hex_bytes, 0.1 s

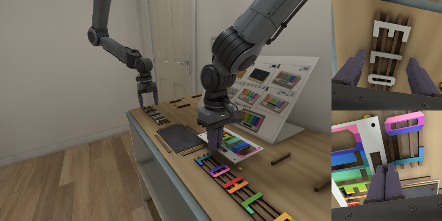R 127 295 414, 0 100 0, -90 0 -43, 6. L -117 297 831, 0 100 0, 90 0 43, 74. Base. Camera 348, -3 38 92, 100 8 0

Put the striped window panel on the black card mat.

70B890804800800800FFF800800800800800800367800800800
